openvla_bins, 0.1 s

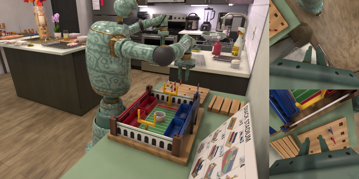R 292 -70 1108, 2 91 41, -76 -25 60, 31. L 231 -367 1537, 0 91 41, -30 -39 87, 15. Base. Camera 566, 0 -91 -41

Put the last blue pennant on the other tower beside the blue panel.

120 128 146 128 130 129 72 128 128 128 128 128 128 36 128 128 128
